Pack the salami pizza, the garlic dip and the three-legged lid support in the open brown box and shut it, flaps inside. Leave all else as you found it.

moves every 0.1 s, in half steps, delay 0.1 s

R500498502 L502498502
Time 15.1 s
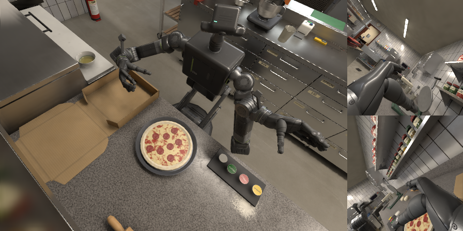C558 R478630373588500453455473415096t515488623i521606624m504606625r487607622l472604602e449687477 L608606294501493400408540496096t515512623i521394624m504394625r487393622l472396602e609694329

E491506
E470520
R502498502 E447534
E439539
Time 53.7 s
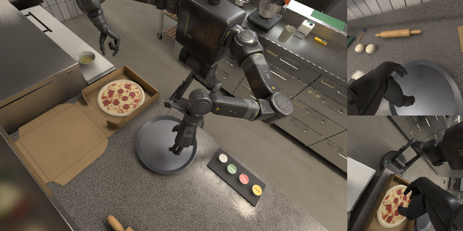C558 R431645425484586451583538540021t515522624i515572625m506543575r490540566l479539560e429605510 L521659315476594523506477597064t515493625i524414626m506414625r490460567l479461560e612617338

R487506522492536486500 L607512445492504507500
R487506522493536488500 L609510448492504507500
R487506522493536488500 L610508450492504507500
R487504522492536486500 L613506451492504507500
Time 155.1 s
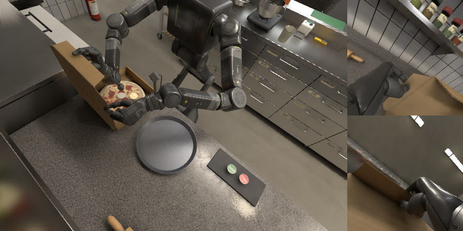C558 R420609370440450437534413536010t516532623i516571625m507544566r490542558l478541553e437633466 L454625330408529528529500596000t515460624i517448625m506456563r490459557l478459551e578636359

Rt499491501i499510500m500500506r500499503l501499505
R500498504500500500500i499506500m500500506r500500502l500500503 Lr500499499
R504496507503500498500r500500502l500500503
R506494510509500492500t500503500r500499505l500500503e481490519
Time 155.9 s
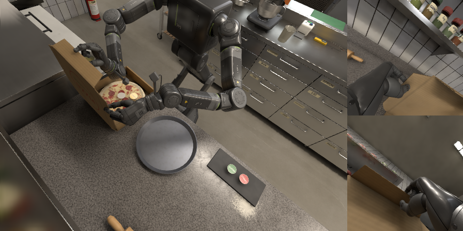C558 R423608372434469432521405523000t517547618i517562622m507544571r490540562l479540557e430631475 L454625330408529528529500596000t515460624i517448625m506455563r490458556l478458551e578636359

R524480527530498472500t498476506i498509503m499500502r500500502l500500502
R523478530527498472500t497469508i497513504l500500502e475482539
R519478531526498470500t497470506i497514503m500500502l500500502
R510482531522496467500t499490502i499506501m500500502r500500502l500500501
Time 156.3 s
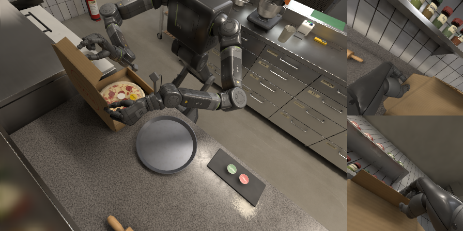C558 R426606376431492428505400507018t515525624i515571626m506544573r490540564l479540558e426629481 L454625330408529528529500596000t515459624i517448625m506455563r490458556l478458551e578636359

R498490532517492466500t500501500i500499500l500499501
R488496533508490464500t501505500i501496500
R478500533503488463500
R471504532499488461500e485496540
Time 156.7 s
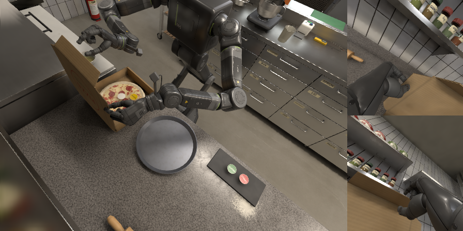C558 R426605382436515425482402496021t515522625i515572626m506543574r491540566l479539559e423627488 L454625330408529528529500596000t515459624i517448625m506455563r490458556l478458551e578636359

R465506531496488460500
R464506529495486461500
R464508529494486464500
R464508529494488464500
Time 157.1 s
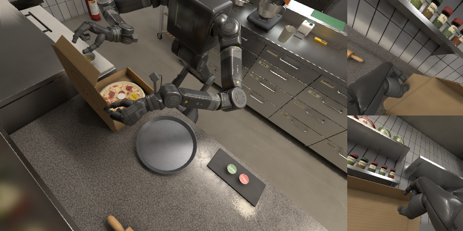C558 R420607387449529419457410495020t515523625i515571626m506543574r491540566l479539559e420627496 L454625330408529528529500596000t515459624i517448625m506455563r490458556l478458551e578636359

R464508529495488461500e490494549
R464508529495488461500
R462508530495486461500
R464510529496486463500
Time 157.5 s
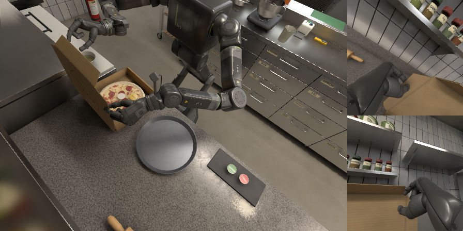C558 R413610392467538413433426493020t515523625i515571626m506543574r491540566l479539559e418627508 L454625330408529528529500596000t515459624i517448625m506455563r490458556l478458551e578636359

R462508530495486461500 Lt506471486
R464510529495488461500
R464512529495488461500
R464512529496488463500e498482550
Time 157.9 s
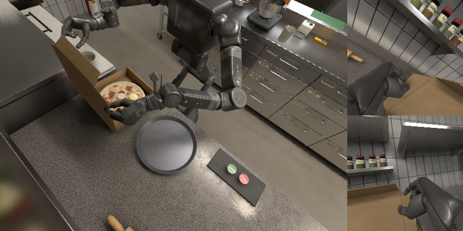C558 R407612397483541410419443489020t515523625i515571626m506543574r491540566l479539559e418626516 L454625330408529528529500596000t515459624i517448625m506455563r490458556l478458551e578636359

R464510529496486463500
R464510529496486463500
R464510529495488461500
R466512528496488463500
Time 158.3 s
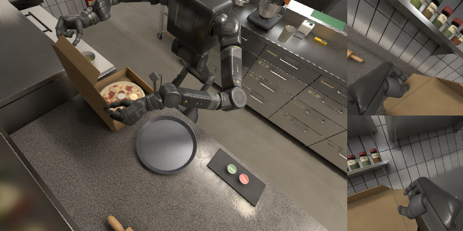C558 R401615402502540408408465483020t515523625i515571626m506543574r491540566l479539559e418623525 L454625330408529528529501596000t515459624i517448625m506455563r490458556l478458551e578636359

R465512527496486463500
R463514520496486463500
R460516508495488461500
R464516484496490467500
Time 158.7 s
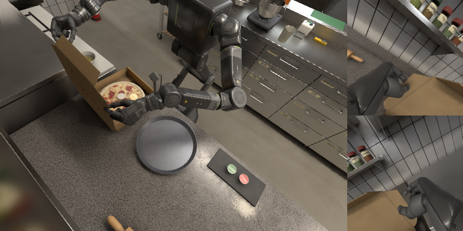C558 R394618406520534408404488475020t515523625i515571626m506543574r491540566l479539559e418620532 L454625330408529528529501596000t515459624i517448625m506455563r490458556l478458551e578636359

R471516457497494480500
R484512440499496491500
R495512442e493502443
R504510453
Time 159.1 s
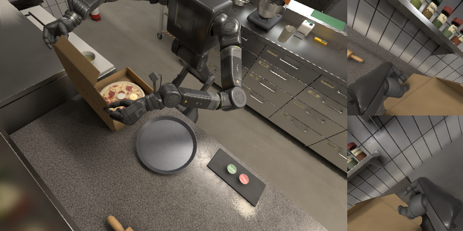C558 R389621396528529409404501471020t515523625i515571626m506543574r491540566l479539559e416618523 L454625330408529528529500596000t515459624i517448625m506455563r490458556l478458551e578636359

R510508463
R511506472
hold
R502500496 Lt507471486
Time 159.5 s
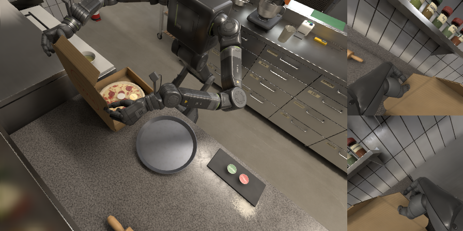C558 R390623390528530409404500471020t515523625i515571626m506543574r491540566l479539559e416620517 L454625330408529528529500596000t515459624i517448625m506455563r490458556l478458551e578636359

R501498502
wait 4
R503498501
hold
hold
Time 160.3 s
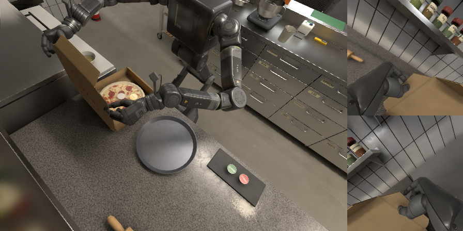C558 R390623390527530409404500471020t515523625i515571626m506543574r491540566l479539559e416620517 L454625330408529528529501596000t515459624i517448625m506455563r490458556l478458551e578636359

hold
Rt500503500i500496500
Rt500506500i500493500 Lt507472486i506527486
Ri500493500
Rt500506499i500493499
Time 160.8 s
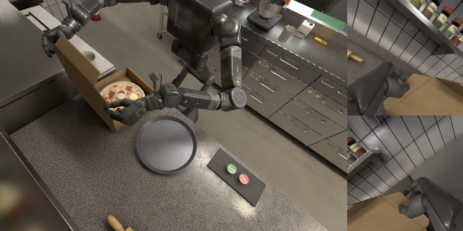C558 R390623389527530409404500471012t515527625i515565626m506543574r491540566l479539559e416620517 L454625330408529528529501596000t515459624i516448625m506455563r490458556l478458551e578636359

Rt500505500i500493500 Lt507473487i506526486
Rt500505500i501493500
Rt500504500i501494500
Rt500505500i501493500
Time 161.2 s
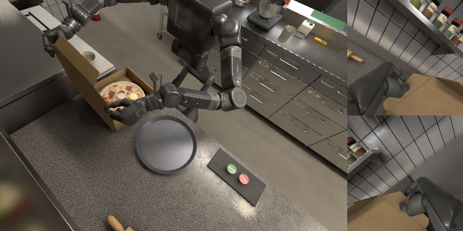C558 R390623389527530409404500471003t515532625i516557626m506544574r491540566l479539559e416620517 L454625330408529528529501596000t515459624i516447625m506455563r490458556l478458551e578636359

Rt500506500i501494500
Rt500503499i500496499
R502498503t501512496i502487495m500500498r500500499l500500499
R505498504498504501500t502522491i504478490m500500497r500500497l501500497 L500498504500496500500
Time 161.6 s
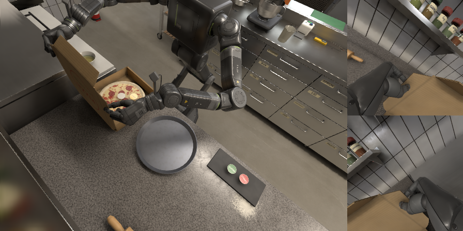C558 R390623389528530409404500471000t515535625i516554626m506544574r491540566l479539559e416620517 L454625330408529527529501596000t515459624i516448625m506455563r490458556l478458551e578636359

R506498506498510501500t503529487i505474486m500500497 L503498508498490501500
R511500507499520503500i505476487m500500497r500500497 L505498511498480501500
R515500509498528501500m500500497r500500497l501500498 L507498515498470504500e483540518
R519500512497536502500t504527488m500500497l500500498 L506498517498462504500
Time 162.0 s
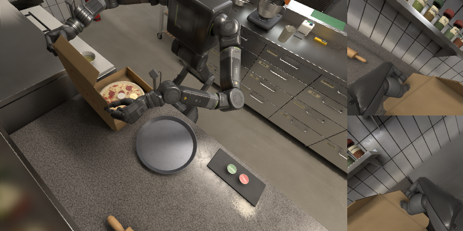C558 R392623390520530407402499479000t515537624i517550624m506544570r491540562l479539556e417623517 L454625331406529519521501598000t515459624i516447625m506455563r490458556l478458551e577639360

R519500512495540503500m500500497r499500497l500500498 L506498517496460505500
R521500511493542504500m500500497r499500497l500500498e513542468 L506500517497458507500
R523500511493542504500 L507500519497456507500
R527500514493542504500m500500497r500501498l500501498 L510500524497458507500
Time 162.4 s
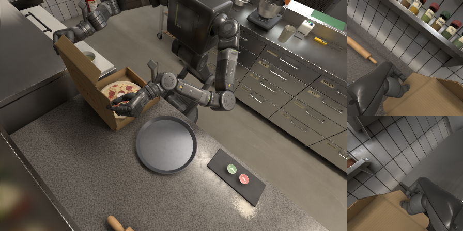C558 R394623393492526404400497508000t515537624i517551625m506544566r490540559l479539553e420634512 L456625333404526491491503600000t515459624i516446625m506455563r490458556l478458551e569650367

R530502514493540504500 L512500528497460507500t507474488e454538533
R533502515490540504500 L516502530496460509500e454534533
R534502514490538504500m500501498r500501499l500501499 L516502530496460509500
R532502513492536503500 L513502529495462508500
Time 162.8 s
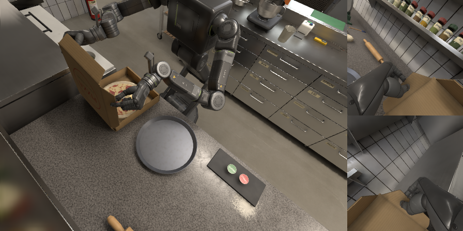C558 R399624396467520408406497533000t515537624i517551625m506544564r490541557l478540552e423640504 L458626338408520467467504594000t514459624i516446625m506455563r490458556l478458551e561657373

R529500513493532504500 L511502526495468508500
R529500508495524503500i505477488r500501499l500501499 L510502527497476507500
R529502505496514505500 L508500528496484505500
R533502503e517522482 L505500530
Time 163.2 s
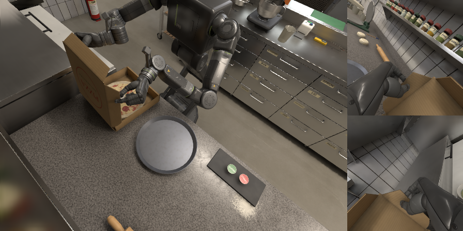C558 R402624398454517413411497546000t515538624i517551625m506545563r490542556l478541551e426643498 L460626341413516453453504588000t514459623i516446625m506455563r490458556l478458551e556661377

R534502502498504504500e519526486 L501502532497496502500
R535502500498502504500 L499502536497498502500
R537504496t504522490i505474487r499501500 L495502538497500502500t507477489i506528486
R540504492499498503500 L491502539497502502500
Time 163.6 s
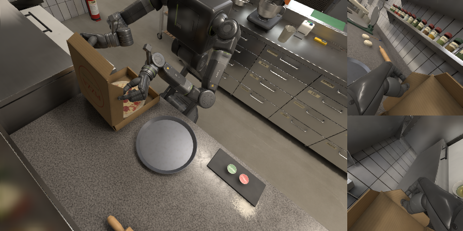C558 R407625399450514415413495550000t515543622i516554626m506545563r490542556l478542551e429648495 L462627347415514450450505586000t515456623i516445626m506455563r490458556l478458551e555663380

R539504487t504519491i506472486e519520481 L486502539e485504509
R540504485501496502500t504517492e522524479 L483502541497502499500t506480490e482502509
R537504484t503517492i506470485e522524479 L484502538
R531502486e517516485 L486500530
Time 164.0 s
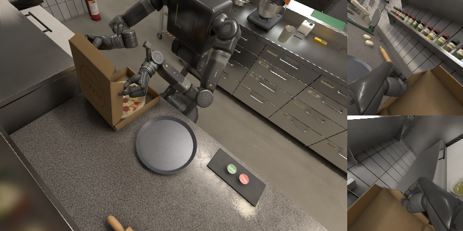C558 R412625398449513415414494550000t516543623i516555626m506545563r490543556l478542551e433651493 L460628352415513448449506586000t517457623i516445626m506455563r490458556l478458551e552664382

hold
hold
hold
hold
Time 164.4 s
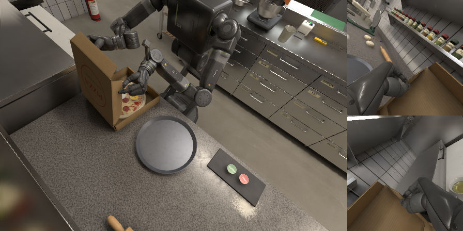C558 R413625398449513415414494551000t517542623i516555626m506545563r490543556l478542551e434652492 L460628353416513448448506585000t518458623i516445626m506455563r490458556l478458551e552664383

R529510505504496502500e513520502 L504506526498506497500
R545518519508496502500e525538506 L520516540497504492500
R555526527511496503500e535548511 L528524549496502490500t502478489i506530485
R555530527511498503500e538550512 L528528549495502489500
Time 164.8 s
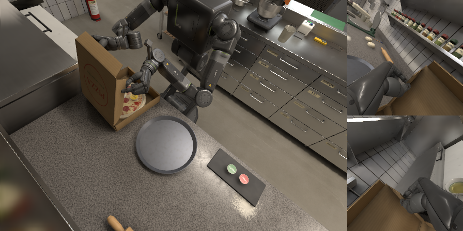C558 R418628402448515416415491551000t517542623i516555626m506545563r490543556l478542551e437658493 L464630358417515447448509585000t517458623i516445626m506455563r490458556l478458551e554666384

R552536527512500504500e542550514 L526532545497502488500
R548540524512500504500t500519491i506469484e546552517 L525536544498500489500
R547542523509500504500e549550522 L522540540496500490500
R544546522509500504500e552550524 L521544538495500491500
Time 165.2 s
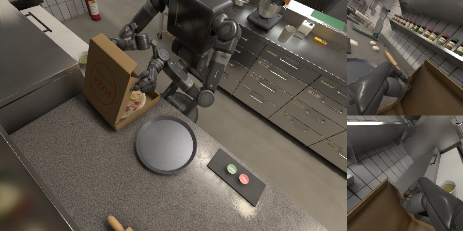C558 R425633409445518418416486553000t517542623i516556626m506545563r490543556l478542551e443665496 L470635364419518445446514583000t517458623i516445626m506455563r490458556l478458551e558669385

R543550520509500504500e555550525 L520546537496498490500e524528532
R539550518509500504500e555546527 L517548534496498490500e522536543
R534550514508500505500 L514548531496500493500
R531548512506498506500 L512546528494502494500t500478490i506531485
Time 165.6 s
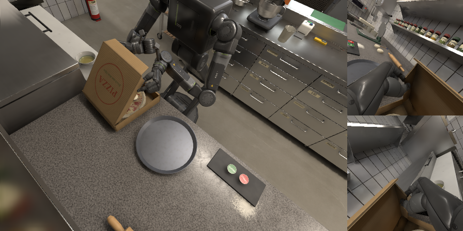C558 R431642415442520421419481555000t517542623i516556626m506545563r490543556l478542551e453674501 L475644370421520441444519581000t518458623i516445626m506455563r490458556l478458551e563674391

R527546509505498509500 L510544524492502495500
R526544508505496509500 L508542521490502495500
R520532502504496507500 L502530515
Rt498518491 L498514508
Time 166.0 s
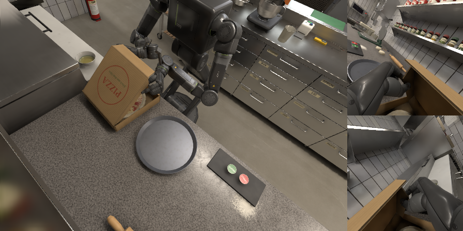C558 R435650418440518422421475556000t517542623i516556626m506545563r490543556l478542551e457677508 L479652374423517439444526579000t518457623i516444626m506455563r490458556l478458551e569677395

Lt498479490i506532484
hold
hold
R501504494t499509496i503483493 L497502499t499489496i503517494
R497504499t500500501i500499500 L502502496t501500500i500501500
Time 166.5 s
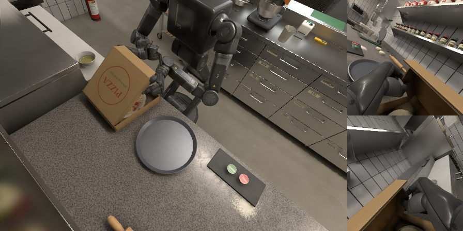C558 R435650419440518422421475556000t517541623i516555626m506545563r490543556l478542551e457678508 L479652374422517439444526579000t518458624i516444627m506455563r490458556l478458551e570677395

R493504504t500499500i500501500 L506502491t500501500i500499500
R493504504t500498500i500501500 L508502490t500502500i500499500
R494502509t500497500i500500499 L512502497t500503500i500500499
R498502513t500497500i500501499e491494515 L519502507t500504500i500500499
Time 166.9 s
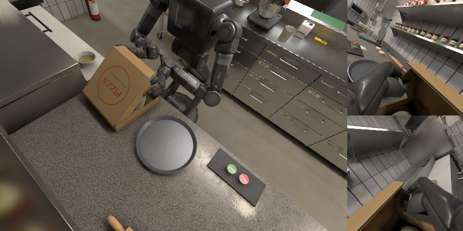C558 R434651420441518421420475554000t517540623i516559627m506545563r490543556l478542551e456677511 L481652372422518440445526579000t518459624i515440627m506455563r490458556l478458551e572677394

R510498524t499490501i499509499m500499504r500500503l500499503e497498521 L530500519t498509500i499493498m500502503r500500503l501501503e529508513
R521496534t498483501i499513499r500499504e516510526 L541500521502502499500t498515501i499488499m500501503r500501504l500501503e541512524
R531494539503500501500t498479501i499516500m500499508r501497505l501498506e534520528 L547506497505504497500t497519501i499485500m500501507r500502507l501502506
R538486538505502504500t499480500i500516500m500500505r500498505l501499504e538520519 L547512462509506495500t498520500i500484500l500501504
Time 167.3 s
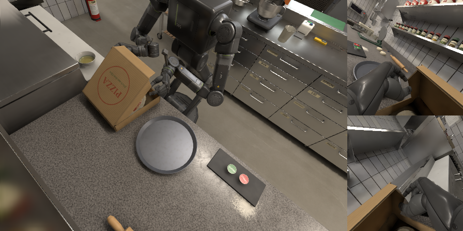C558 R436651425441519421420475554013t516527624i515568625m506544566r490542559l478541553e456677514 L487653375421519441446525580011t517470624i515433625m506456566r490458559l478459553e577678396

R548470532510508508500t500481500i500517500m500501504r500500504l500500503e552526501 L547520424512508493500t499520500i500484500r500500504l500500503
R555456527516512511500t500482500i500517500m500500504r500501503l500500502e576532481 L541526406516512492500t499519500i500483500m500500505r500500502l500500502
R565444526521514515500t500482500i500517500r500500502e586532464 L526520409523516488500t500519500i500483500r500500502
R568436522525514517500t500484499i500514499r500500502e568522451 L509512426528518485500t500517499i500484499
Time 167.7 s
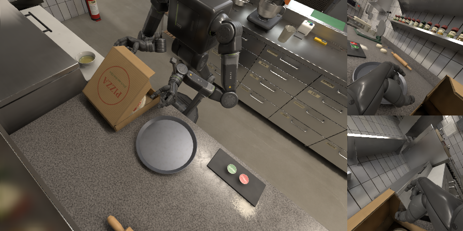C558 R448643432435522427425464555052t515501625i515592626m506544573r490541564l478540558e471684514 L496658359418530451454519587050t515498625i515409626m506457573r490459564l478460558e596669387

R558430499528504518500t500487499i500513498l501500501e539508434 L488500451532520483500t500515498i500485498r500500502l500500501
R544430473528492515500r500500501e518496423 L475496466532522483500
R531432451529484513500e505488417 L468494475532522483500
R524436440528478511500l500499501e500480416 L466496476532522483500l501501501
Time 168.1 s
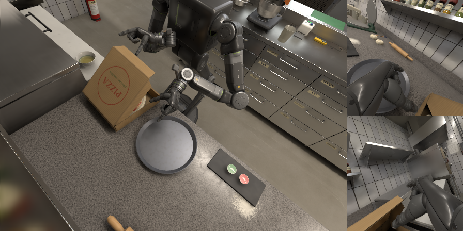C558 R457632430433528431429448548071t515488623i515605624m506543574r490541566l479540559e477685504 L494658352417545468467506594071t515512623i515395624m506456574r490459566l478460559e599662380

R521436435527476509500e497474415 L467494478532522483500
R521438435527476509500e481462408 L467494478532522483500
R521438435527476509500e458446401 L467492478532522483500
R519442436527476509500e441432405 L467496478533522482500
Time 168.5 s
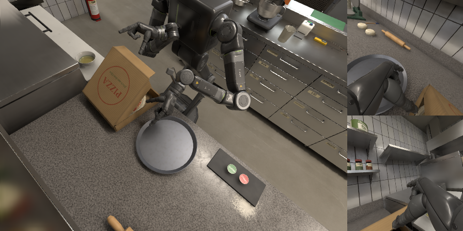C558 R462620417442537428427437526071t515488623i515605624m506543574r490541566l478539560e476680486 L488658348419559490480489597072t515512623i515394624m506456574r490459566l479461560e595655372

R516454446526474508500e440432426 L467496478532522483500
R512468455526474508500e444440452 L466494479532522483500
R509486466526474508500e449454478 L467494481532522483500
R506498472523474507500e458470493 L467494481532522483500
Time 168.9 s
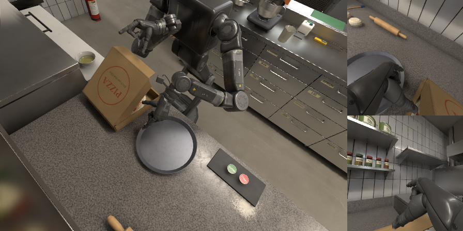C558 R466612405453549426429429499071t515488623i515605624m506543574r490541566l478539560e462665471 L481658344429568518493467594072t515512623i515394624m506456574r490459566l479461560e586648365

R504508476523472507500 L467496481532522483500
R503512479523472507500 L467496478532522483500
R503510479523472507500e467484511 L466496479530522484500
R503512479523472507500e466480509 L464498480530520484500
